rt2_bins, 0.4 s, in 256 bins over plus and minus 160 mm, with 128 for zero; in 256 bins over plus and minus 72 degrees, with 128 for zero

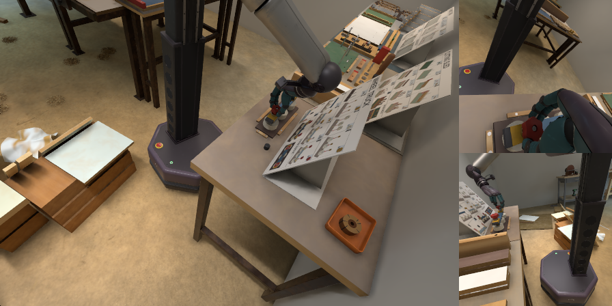R 476 33 919, 0 -1 -100, -91 42 0, 31, tips 16 23 124, 24 69 125, 6 69 125, -10 43 56, -22 42 51. Base. Camera 794 -542 1412, -40 48 -78, 61 77 17

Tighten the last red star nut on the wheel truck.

0 128 128 128 128 128 41 213 128 131 127 128 126 128 127 127 128 128 128 128 128 128 128 128 128 128
